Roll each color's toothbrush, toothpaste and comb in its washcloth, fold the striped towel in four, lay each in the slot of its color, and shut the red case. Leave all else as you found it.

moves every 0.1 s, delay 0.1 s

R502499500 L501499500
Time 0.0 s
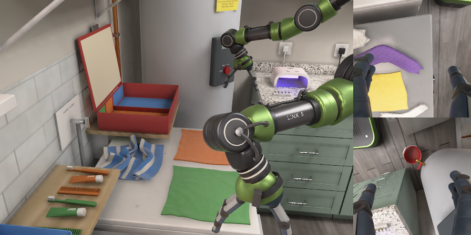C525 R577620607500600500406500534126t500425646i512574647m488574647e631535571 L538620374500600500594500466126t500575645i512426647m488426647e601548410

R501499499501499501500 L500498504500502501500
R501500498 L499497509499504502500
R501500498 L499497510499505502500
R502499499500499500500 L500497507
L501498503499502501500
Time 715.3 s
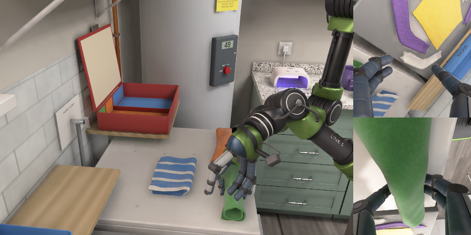C525 R544649443496595469599500487044t500462645i512522647m488524647e632608510 L524606391460588474425453453069t500543645i512458647m488457647e634607402

Rt500500501m500493499
Ri500494499m500494499
Ri500494500m500494500
Ri500494500
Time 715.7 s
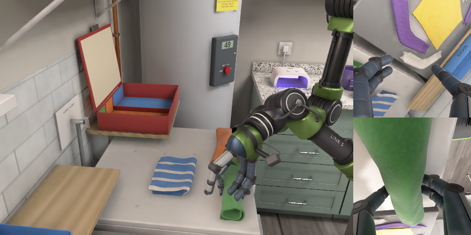C525 R544649443496595469599500487041t500460646i512517647m488519647e632608510 L524606391460588474425453453069t500543645i512458647m488457647e634607402

Rt500500499i500494500m500494500
Ri500493499m500493499
Ri500492499m500492499
Rt500501500i500493499m500492499
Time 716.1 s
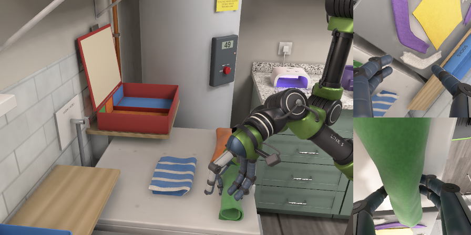C525 R544649443496595469599500487038t500458645i512512647m488515648e632608510 L524606391460588474425453453069t500543645i512458647m488457647e634607402

Ri500493499m500493499
Ri500493499m500493499
Rt500501500i500493499m500493499
Ri500493499m500493499
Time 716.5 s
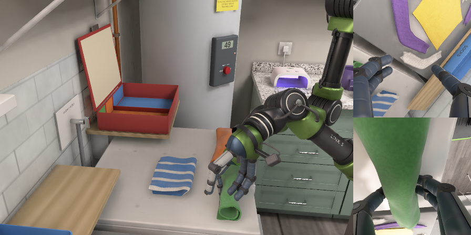C525 R544649443496595469599500486033t500458645i512507648m488509648e632608510 L524606391460588474425453453069t500543645i512458647m488457647e634607402

Rt500501500m500492499
Ri500497499m500497499
Rt500505500i500496498m500496498
Rt500510499i500493496m500494496
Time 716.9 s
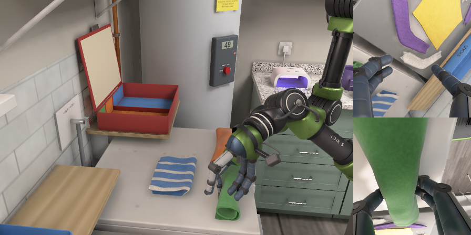C525 R544649443496595469599500486031t500457645i512503648m488505648e632608510 L524606391460588474425453453069t500543645i512458647m488457647e634607402

hold
Ri500494497
hold
Rm500494498
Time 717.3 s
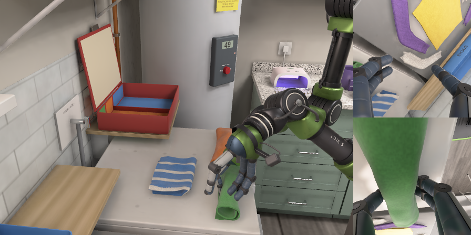C525 R544649443496595469599500486028t500459645i512502646m488505646e632608510 L524606391460588474425453453069t500543645i512458647m488457647e634607402

hold
hold
hold
hold
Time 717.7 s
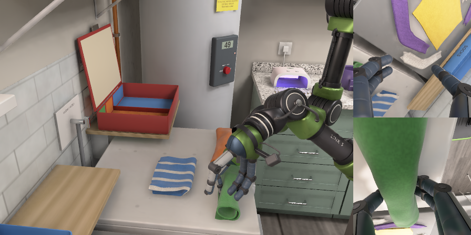C525 R544649443496595469599500486028t500459645i512502646m488505647e632608510 L524606391460588474425453453069t500543645i512458647m488457647e634607402

hold
hold
R501498500
R501497500
R501495501
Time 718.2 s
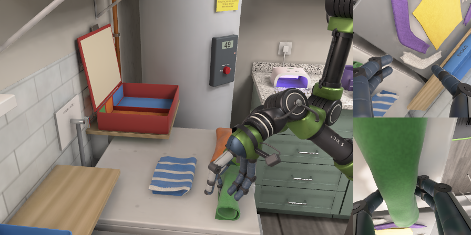C525 R544648443496595469599500486028t500459645i512502646m488505647e632608510 L524606391460588474425453453069t500543645i512458647m488457647e634607402

R501493501
R500492501
R500491501
R500489501
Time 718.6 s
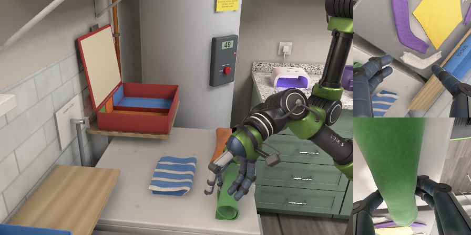C525 R544646443496595469599500486028t500459645i512502646m488505647e631608510 L524606391460588474425453453069t500543645i512458647m488457647e634607402

R500487501
R500485501500500499500
R499484502500500497500
R498482502500500496500
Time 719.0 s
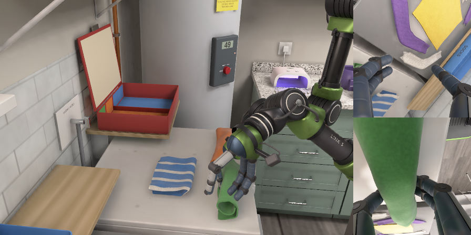C525 R544642444497595469599499486028t500459645i512502646m488505647e630608509 L524606391460588474425453453069t500543645i512458647m488457647e634607402

R497480502500500495500
R497479502500500494500
R497479502499500494500
R499484502
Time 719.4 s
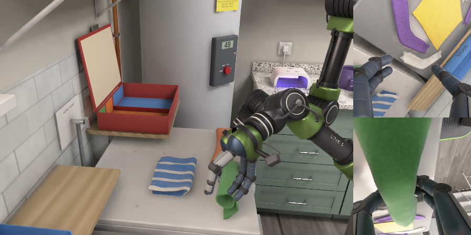C525 R542635444503595469599493486028t500459645i512502646m488505647e625607506 L524606391460588474425453453069t500543645i512458647m488457647e634607402

hold
hold
hold
hold
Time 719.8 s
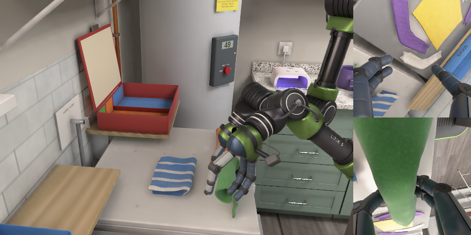C525 R542633445505595468599490486028t500459645i512502646m488505647e624607505 L524606391460588474425453453069t500543645i512458647m488457647e634607402

hold
hold
hold
hold
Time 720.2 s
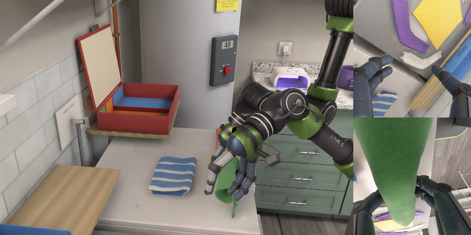C525 R542633445505595468599490486028t500459645i512502646m488505647e624607505 L524606391460588474425453453069t500543645i512458647m488457647e634607402

hold
hold
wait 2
R499490501500501499500
R498480502500502499500
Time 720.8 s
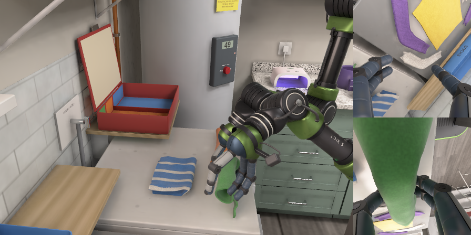C525 R542633445505595468599490486028t500459645i512502646m488505647e624607505 L524606391460588474425453453069t500543645i512458647m488457647e634607402

R496472504500503499500
R495471506500503499500
R494472508500504499500
R493474510500504499500
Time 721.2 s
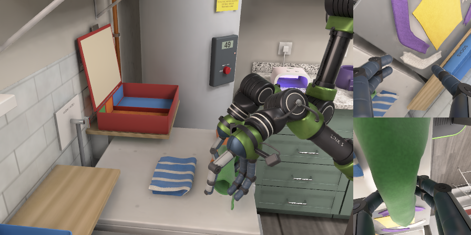C525 R540624446505594468598489483028t500459645i512502646m488505647e620606503 L524606391460588474425453453069t500543645i512458647m488457647e634607402

R492475511500505499500
R492477512500505499500
R491478512500505499500
R490480513500506498500
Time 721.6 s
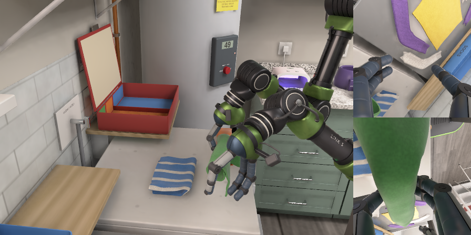C525 R537615450505594467597487477028t500459645i512502646m488505647e615605501 L524606391460588474425453453069t500543645i512458647m488457647e634607402

R489482515500506498500
R488483517500507499500
R486484521500508499500
R485484524500509499500
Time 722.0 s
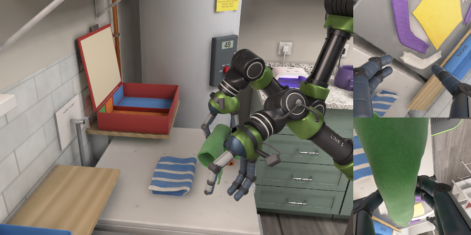C525 R533609455504594467594485470028t500459645i512502646m488504647e610603500 L524606391460588474425453453069t500543645i512458647m488457647e634607402

R483485528500510499500
R481485530500511499500
R479485533500511499500
R478486535500512499500
